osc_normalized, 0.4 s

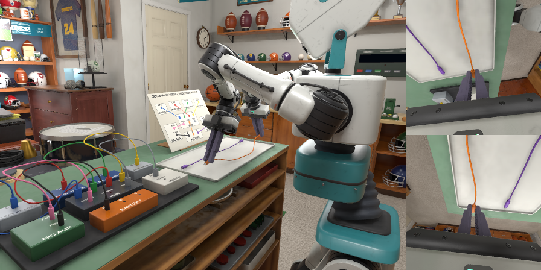R 425 -369 70, -4 -48 -88, 100 -9 0, 10. L 440 90 60, 4 50 -87, -100 7 0, 10. Base. Camera -64 900 380, 53 -81 -23, -83 -55 1

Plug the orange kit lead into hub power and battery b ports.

[0.204, 0.345, 0.497, 0.411, -0.099, -0.445, 0.99, 0.233, -0.026, 0.414, -0.448, 0.015, 0.172, 0.99, 0.000, 0.000, 0.000]
